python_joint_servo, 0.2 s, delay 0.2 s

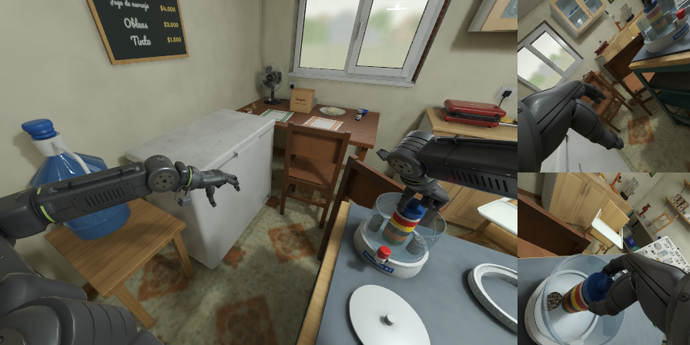R joints 116 11 -127 73 88 -81 110, 632 -126 192, 0 0 -100, 60 -80 0, 46, tips 12 9 104, 20 68 105, 6 68 106, -8 34 48, -18 34 43. L joints 107 99 -112 124 83 -33 2, 457 350 159, 28 -12 -95, -87 39 -30, 72, tips 12 3 104, 20 -81 105, 5 -82 105, -9 -34 55, -18 -33 50. Torso joints 690. Base. Head 30 35. Camera 129 44 557, 71 40 -58, 50 -87 0
right.servo_j([2.026, 0.194, -2.217, 1.274, 1.544, -1.406, 1.912])
right.gripper.move(0.046)
right.move_thumb(0.012, 0.009, 0.104)
right.move_index(0.020, 0.068, 0.105)
right.move_middle(0.006, 0.068, 0.106)
right.move_ring(-0.008, 0.034, 0.048)
right.move_little(-0.018, 0.034, 0.043)
left.servo_j([1.871, 1.734, -1.949, 2.161, 1.456, -0.573, 0.034])
left.gripper.move(0.072)
left.move_thumb(0.012, 0.003, 0.104)
left.move_index(0.020, -0.081, 0.105)
left.move_middle(0.005, -0.082, 0.105)
left.move_ring(-0.009, -0.034, 0.055)
left.move_little(-0.018, -0.033, 0.050)
torso.move(0.690)
base.move(0.000, 0.000, 0.000)
head.move(0.520, 0.618)

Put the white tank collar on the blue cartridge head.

right.servo_j([2.032, 0.199, -2.213, 1.287, 1.538, -1.398, 1.893])
right.gripper.move(0.048)
right.move_thumb(0.012, 0.008, 0.104)
right.move_index(0.020, 0.069, 0.105)
right.move_middle(0.005, 0.069, 0.106)
right.move_ring(-0.008, 0.033, 0.049)
right.move_little(-0.018, 0.033, 0.043)
left.servo_j([1.871, 1.735, -1.949, 2.160, 1.458, -0.573, 0.031])
head.move(0.519, 0.619)
